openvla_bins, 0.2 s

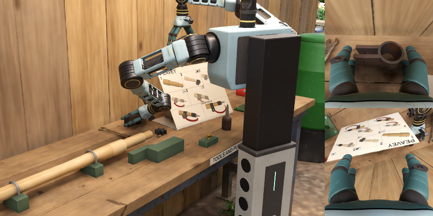R 98 -328 2045, 0 96 30, -87 15 -48, 112, tips 19 -66 131, 19 66 131, -19 66 131, -19 -66 131. L -139 51 2025, -66 35 66, 63 -23 74, 112, tips 19 66 131, 19 -66 131, -19 -66 131, -19 66 131. Base. Camera 681, 0 -96 -30

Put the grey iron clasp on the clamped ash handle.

128 128 128 128 128 128 255 128 128 128 128 128 128 128 128 128 128 128 128 127 129 129 128 128 128 255 128 128 128 128 128 128 128 128 128 128 128 128 128 128 128
